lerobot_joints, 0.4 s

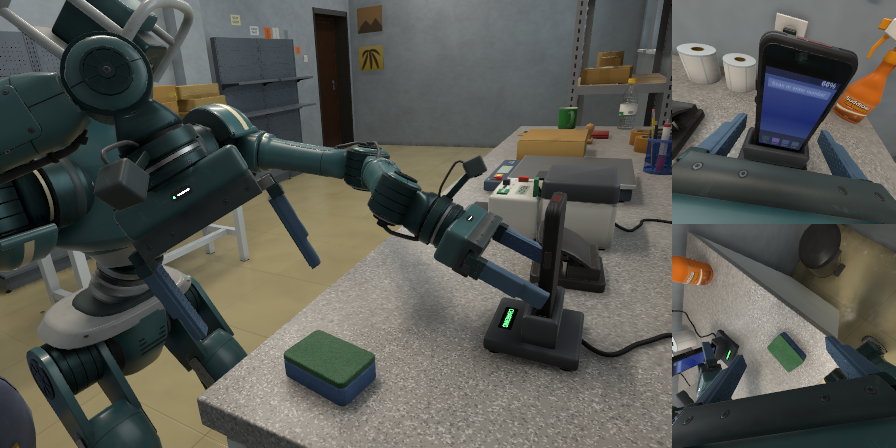R joints 101 53 -76 110 -89 87 103, 486 -192 160, 39 19 -90, -62 -67 -41, 110. L joints 79 22 -80 83 -163 64 72, 702 79 90, 92 0 -39, 0 -100 0, 99. Torso joints 338. Camera 746 -454 345, -50 80 -33, 86 51 -7
{"right_j1.pos": 101.2, "right_j2.pos": 53.3, "right_j3.pos": -76.4, "right_j4.pos": 109.8, "right_j5.pos": -89.3, "right_j6.pos": 86.9, "right_j7.pos": 102.6, "right_grip.pos": 100, "left_j1.pos": 78.9, "left_j2.pos": 21.9, "left_j3.pos": -79.6, "left_j4.pos": 82.5, "left_j5.pos": -162.5, "left_j6.pos": 64.0, "left_j7.pos": 71.9, "left_grip.pos": 90, "t1.pos": 338.3}

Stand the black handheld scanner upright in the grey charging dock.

{"right_j1.pos": 101.2, "right_j2.pos": 53.4, "right_j3.pos": -76.4, "right_j4.pos": 109.8, "right_j5.pos": -89.3, "right_j6.pos": 86.9, "right_j7.pos": 102.6, "right_grip.pos": 100, "left_j1.pos": 79.1, "left_j2.pos": 23.7, "left_j3.pos": -79.2, "left_j4.pos": 88.1, "left_j5.pos": -162.2, "left_j6.pos": 68.0, "left_j7.pos": 72.2, "left_grip.pos": 94, "t1.pos": 338.3}
